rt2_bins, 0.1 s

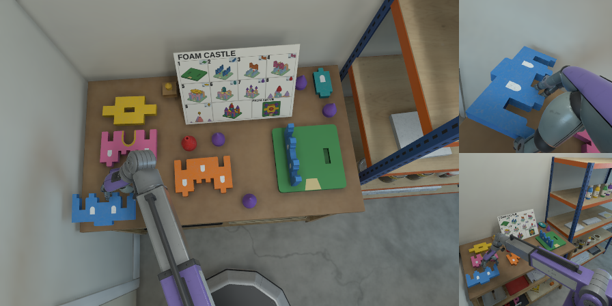R 707 103 925, -21 11 -97, 41 91 1, 75, tips 15 2 122, 24 97 121, 6 87 123, -8 28 66, -17 31 57. Base. Camera 395 -154 2004, 25 -12 -96, -44 -90 0

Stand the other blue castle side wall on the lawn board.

0 127 118 143 121 121 121 92 128 128 128 128 128 128 128 128 128 128 128 128 128 128 128 128 128 128
